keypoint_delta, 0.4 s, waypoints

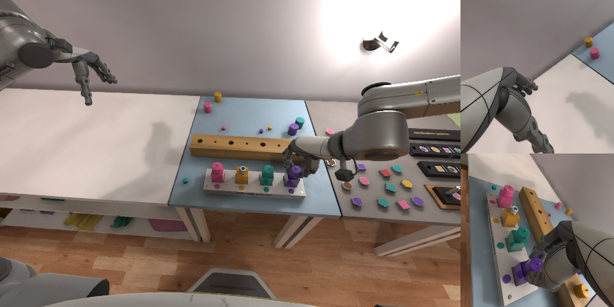R 193 445 307, 0 100 0, -68 -1 74, 21, tips 15 29 134, 26 66 136, 6 67 135, -11 46 61. L -397 304 509, 0 100 0, -7 0 -100, 104, tips 9 10 133, 25 -112 135, 6 -113 135, -11 -113 131. Base. Camera 538, 0 77 64, 100 0 0

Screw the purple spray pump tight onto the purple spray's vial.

R501505500478499503521500493t500521494i498489496m500492497r500499500 L500500500 B500500500
